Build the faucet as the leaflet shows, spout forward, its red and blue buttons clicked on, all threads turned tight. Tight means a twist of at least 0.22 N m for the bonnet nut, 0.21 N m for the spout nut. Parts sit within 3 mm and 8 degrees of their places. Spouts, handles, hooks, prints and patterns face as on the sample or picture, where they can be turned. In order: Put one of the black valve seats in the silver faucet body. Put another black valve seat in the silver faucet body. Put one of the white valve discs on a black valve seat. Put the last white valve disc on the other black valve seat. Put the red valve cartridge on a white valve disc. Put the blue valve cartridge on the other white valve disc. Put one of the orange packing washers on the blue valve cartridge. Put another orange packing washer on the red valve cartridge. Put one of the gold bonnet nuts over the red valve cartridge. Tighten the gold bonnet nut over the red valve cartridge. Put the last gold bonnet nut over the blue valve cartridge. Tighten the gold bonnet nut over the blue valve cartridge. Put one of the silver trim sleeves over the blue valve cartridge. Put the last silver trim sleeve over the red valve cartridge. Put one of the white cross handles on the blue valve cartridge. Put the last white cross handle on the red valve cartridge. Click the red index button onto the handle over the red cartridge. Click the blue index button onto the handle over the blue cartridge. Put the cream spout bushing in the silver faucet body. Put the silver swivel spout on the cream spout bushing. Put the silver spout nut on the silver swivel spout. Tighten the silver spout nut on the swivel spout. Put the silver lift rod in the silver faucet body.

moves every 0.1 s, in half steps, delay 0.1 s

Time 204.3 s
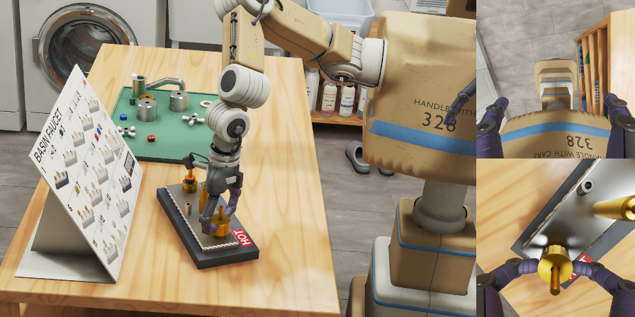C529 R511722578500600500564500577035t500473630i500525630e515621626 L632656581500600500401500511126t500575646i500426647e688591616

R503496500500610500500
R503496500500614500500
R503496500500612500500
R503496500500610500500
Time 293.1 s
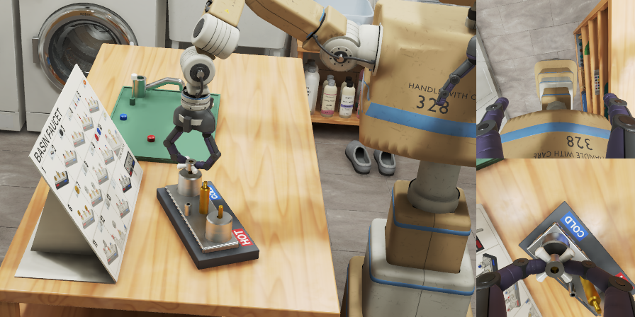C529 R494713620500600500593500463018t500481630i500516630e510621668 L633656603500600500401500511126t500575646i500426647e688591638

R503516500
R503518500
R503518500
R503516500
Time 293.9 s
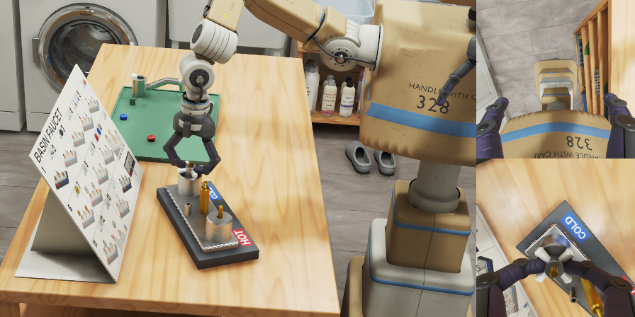C529 R494716620500600500593500463018t500481630i500516630e509623668 L633656603500600500401500511126t500575646i500426647e688591638

hold
R503498500
hold
Rt500512494i500481490
R503498500500496500500t500501500i500498500
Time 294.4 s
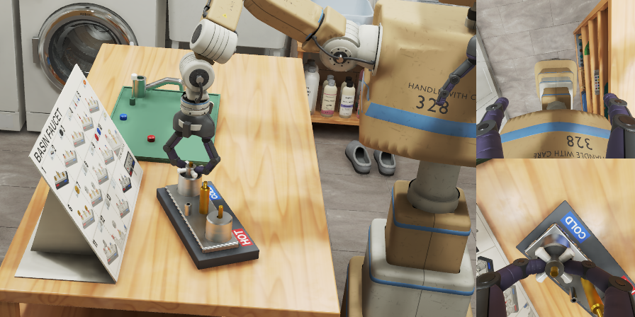C529 R494716620500600500593500463018t500481630i500516630e509623668 L633656603500600500401500511126t500575646i500426647e688591638

Rt500498500i500501500
R503498500500494500500t500496500i500504500
Rt500493500i500509500
R502496503501496502500t500493500i500509500
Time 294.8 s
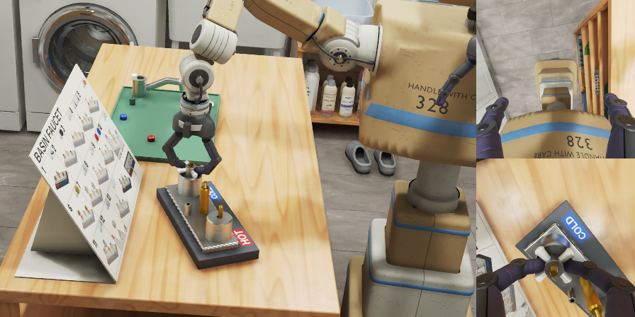C529 R494716619500600500594500466026t500477630i500520631e509622668 L633656603500600500401500511126t500575646i500426647e688591638

R502494503500496503500t500497500i500505500
Rt500501500
hold
R502498503
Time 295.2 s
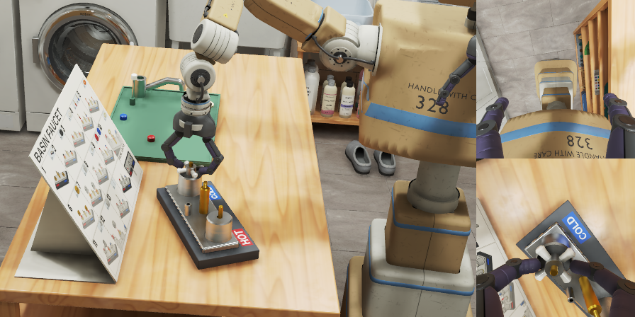C529 R494716619499600500595501468034t500475630i500525631e509622668 L633656603500600500401500511126t500575646i500426647e688591638

hold
hold
R504476505
R502458516500502500500
R496458548500508500500
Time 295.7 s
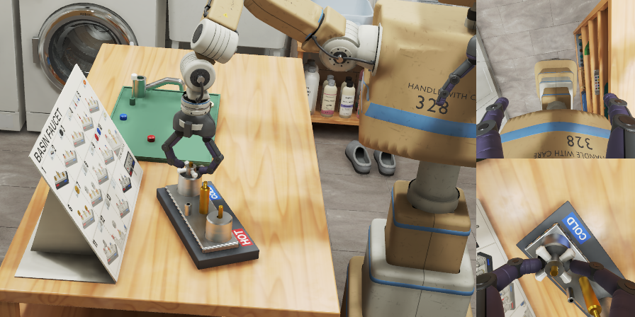C529 R494712621499600500595501467033t500475630i500525631e510620670 L633656603500600500401500511126t500575646i500426647e688591638

R494474582500514500500
R493492603500518500500
R492502609502520499500
R495506609502520499500e522494579
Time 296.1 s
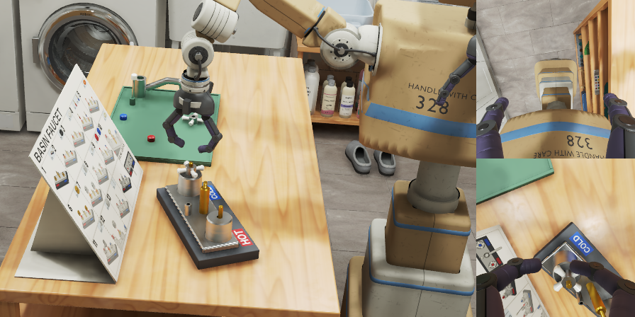C529 R491709640500600499590500456033t500475630i500525631e511621689 L633656603500600500401500511126t500575646i500426647e688591638

R496508611502520499500e531488577
R497510612501522502500
R497512612501522502500
R498514610502520499500
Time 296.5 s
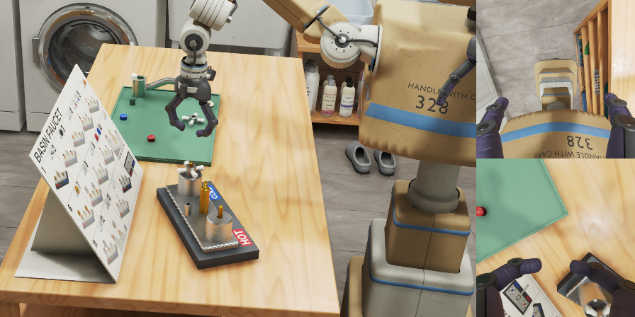C529 R490712664499600499582500442033t500475630i500525631e519619706 L633656603500600500401500511126t500575646i500426647e688591638

R501516610502520499500
R501520610503520500500
R501520610501520502500
R502522609500520500500
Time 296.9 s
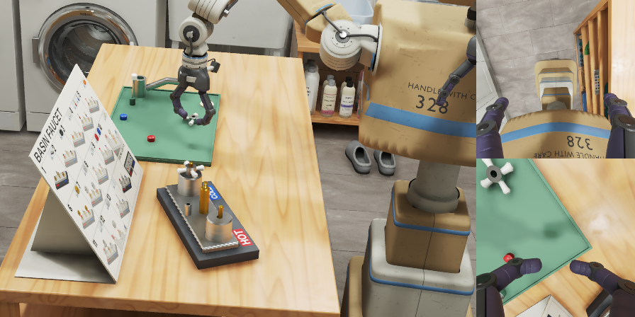C529 R489717687500600499572500431033t500475630i500525631e528619718 L633656603500600500401500511126t500575646i500426647e688591638

R502522606500518500500
R503520593503516500500
R503518573503514500500e508484494
R504516565501512502500e497462467
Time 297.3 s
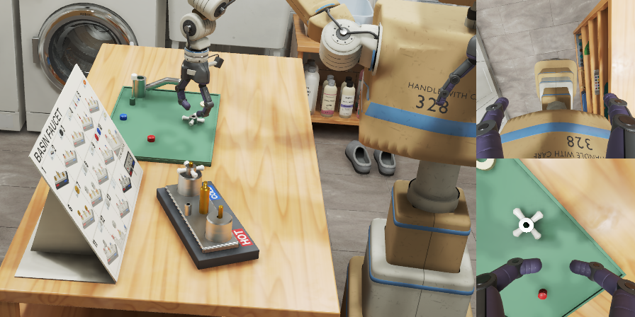C529 R490722707500600499563499423033t500475630i500525631e533619723 L633656603500600500401500511126t500575646i500426647e688591638

R505512559501510502500e497472472
R505508549500508500500e498496494
R502504529500506500500
hold
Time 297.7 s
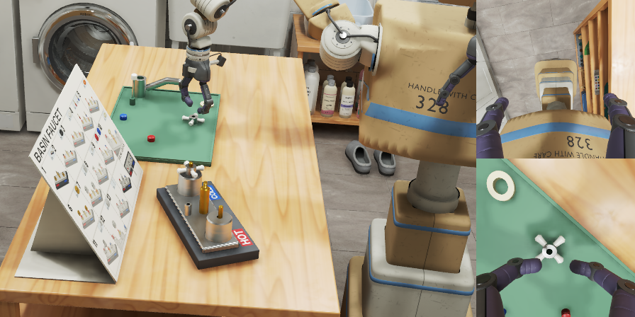C529 R490725717500600500558500419033t500475630i500525631e533616720 L633656603500600500401500511126t500575646i500426647e688591638

hold
R503496500
R503498500
R501510502500498500500
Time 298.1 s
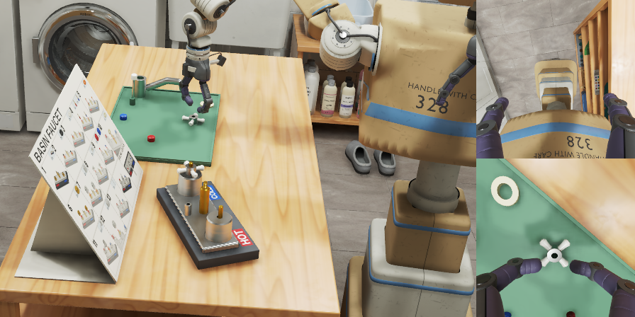C529 R490725717500600500558500419033t500475630i500525631e533616720 L633656603500600500401500511126t500575646i500426647e688591638

R500522500
R500528500
R502530499
R503524500
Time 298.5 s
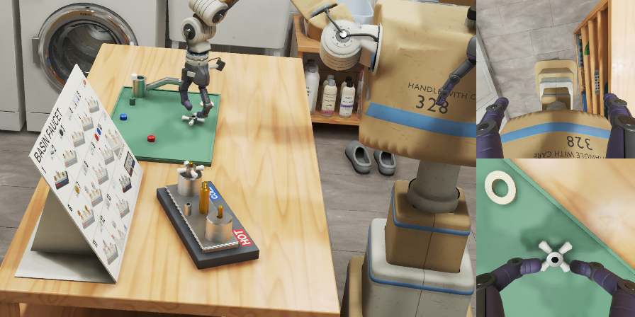C529 R490731717500600500559499419033t500475630i500525631e530620721 L633656603500600500401500511126t500575646i500426647e688591638

R503516500
R503508500
hold
hold
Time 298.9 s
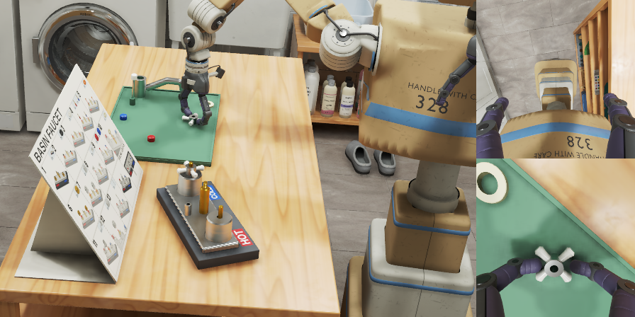C529 R490734717500600500559500419033t500475630i500525631e529622722 L633656603500600500401500511126t500575646i500426647e688591638

R501496502
hold
hold
hold
R501496502
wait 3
Rt500505500i500495500
hold
Ri500495500
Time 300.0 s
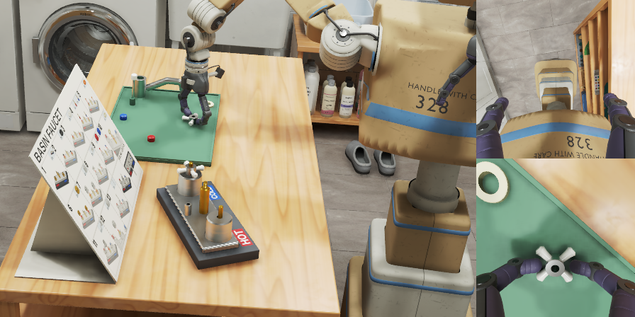C529 R489734717500600500559500419029t500477630i500523631e529622722 L633656603500600500401500511126t500575646i500426647e688591638

Rt500502500i500495500
Rt500502500i500495500
Rt500497500i500495500
Rt500500499i500497498
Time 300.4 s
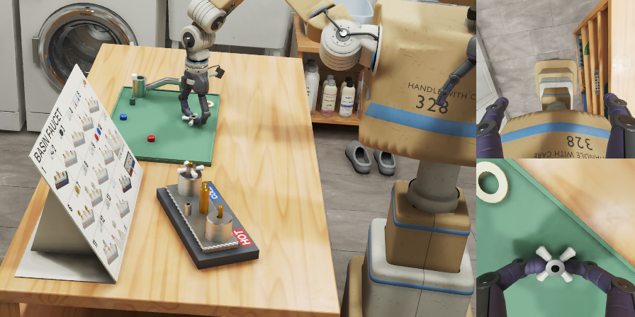C529 R490734717500600500559500419021t500480630i500518631e529622722 L633656603500600500401500511126t500575646i500426647e688591638

Rt500504497i500493496
Rt500509495i500489493
Rt500509496i500489494
Rt500509496i500487494
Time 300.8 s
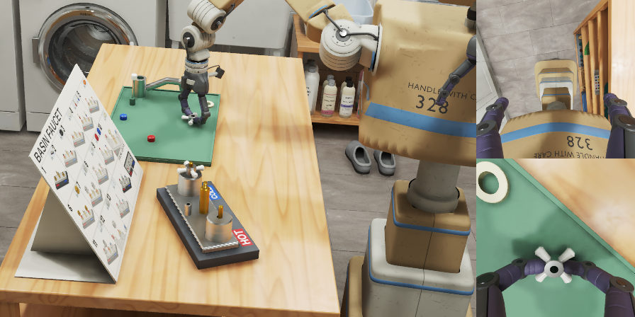C529 R489734717500600500559500419019t500481629i500516629e529622722 L633656603500600500401500511126t500575646i500426647e688591638

Rt500509497
hold
hold
hold
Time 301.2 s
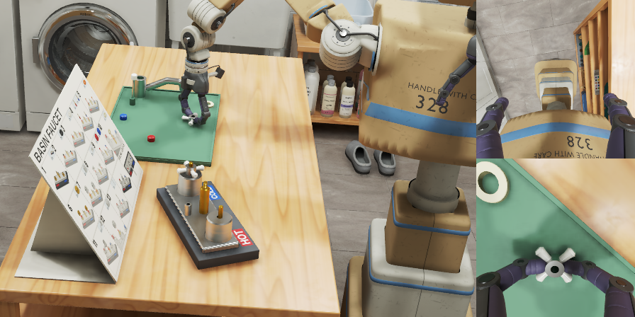C529 R489734717500600500559500419018t500481629i500516630e529622722 L633656603500600500401500511126t500575646i500426647e688591638

R502480489501498502500
R501466474501496502500
R502462446500494500500
R501464419499492498500
R501468402499488498500
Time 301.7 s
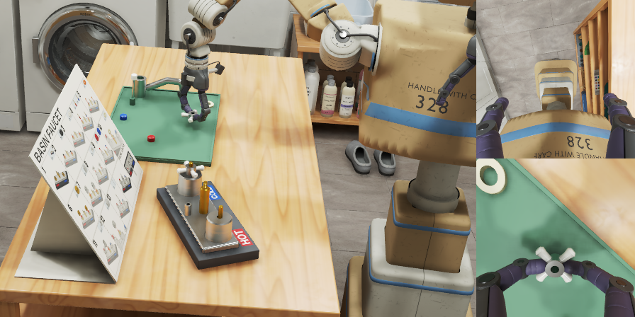C529 R489727706500600500562500422018t500481629i500516630e529617717 L633656603500600500401500511126t500575646i500426647e688591638

R501470399500488500500
R503468398498488501500
R507468400498490501500
R508468398499488498500
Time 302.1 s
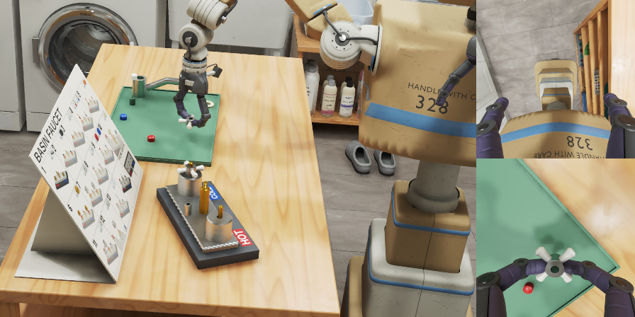C529 R489721687499600500568501427018t500481629i500516630e525613709 L633656603500600500401500511126t500575646i500426647e688591638

R508470398499488498500
R510470400497488500500
R511468399498488501500
R514466399498488501500
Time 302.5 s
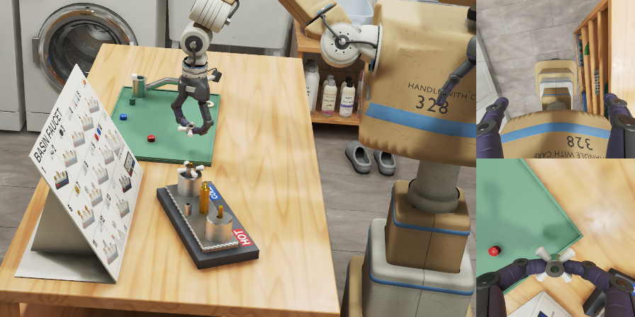C529 R491715664500600500574501433018t500481629i500516630e520612698 L633656603500600500401500511126t500575646i500426647e688591638

R515468401497488500500
R515468401499488498500
R518468401500488500500
R520468400498488501500
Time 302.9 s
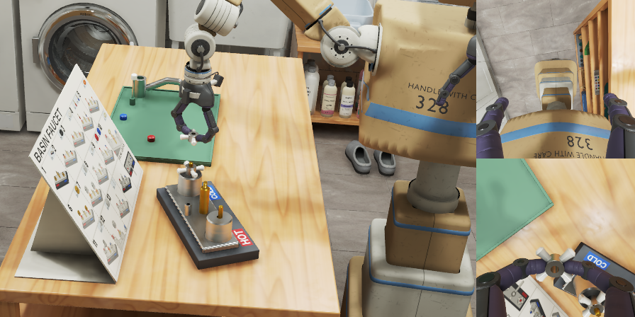C529 R494708640500600501581501441018t500481629i500516630e517611684 L633656603500600500401500511126t500575646i500426647e688591638

R521470399497488500500
R524478399497488500500
R526486398497488500500
R527490397497486500500
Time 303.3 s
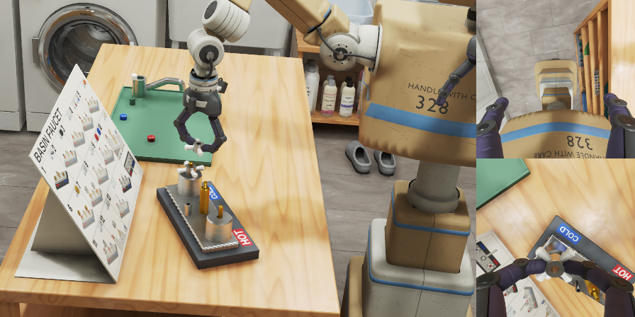C529 R499704618500600501586501448018t500481629i500516630e518610666 L633656603500600500401500511126t500575646i500426647e688591638

R530492397497486500500
R533494397498488501500e515520411
R532496403498488501500e513532415
R533500405497488500500e517536417
